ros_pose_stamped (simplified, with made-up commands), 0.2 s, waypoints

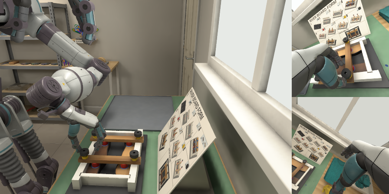R 497 -463 532, 0 0 -100, 100 0 0, 119, tips 21 -14 152, 30 130 154, 6 130 155. L 446 -230 110, -1 1 -100, -94 -34 1, 42, tips 21 -25 154, 34 -88 154, 9 -88 155. Base. Camera 699 -873 561, -5 93 -36, 100 5 -1
right_pose: {position: {x: 0.4969, y: -0.4630, z: 0.5319}, orientation: {x: -0.707, y: -0.707, z: -0.001, w: 0.000}}
right_gripper: {position: 0.1190}
right_thumb: {thumb_x: 0.0213, thumb_y: -0.0136, thumb_z: 0.1519}
right_index: {index_x: 0.0299, index_y: 0.1296, index_z: 0.1536}
right_middle: {middle_x: 0.0057, middle_y: 0.1303, middle_z: 0.1545}
left_pose: {position: {x: 0.4463, y: -0.2302, z: 0.1096}, orientation: {x: 0.820, y: -0.572, z: -0.006, w: 0.001}}
left_gripper: {position: 0.0422}
left_thumb: {thumb_x: 0.0210, thumb_y: -0.0255, thumb_z: 0.1536}
left_index: {index_x: 0.0337, index_y: -0.0881, index_z: 0.1543}
left_middle: {middle_x: 0.0092, middle_y: -0.0880, middle_z: 0.1545}
base: {forward: 0.0000, left: 0.0000, turn_left: 0.000}

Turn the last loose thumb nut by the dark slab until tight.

right_pose: {position: {x: 0.4976, y: -0.4614, z: 0.5323}, orientation: {x: -0.708, y: -0.707, z: 0.000, w: 0.000}}
right_thumb: {thumb_x: 0.0212, thumb_y: -0.0135, thumb_z: 0.1519}
left_pose: {position: {x: 0.4834, y: -0.2199, z: 0.1096}, orientation: {x: 0.821, y: -0.571, z: -0.006, w: 0.002}}
left_gripper: {position: 0.0402}
left_thumb: {thumb_x: 0.0213, thumb_y: -0.0278, thumb_z: 0.1534}
left_index: {index_x: 0.0336, index_y: -0.0873, index_z: 0.1543}
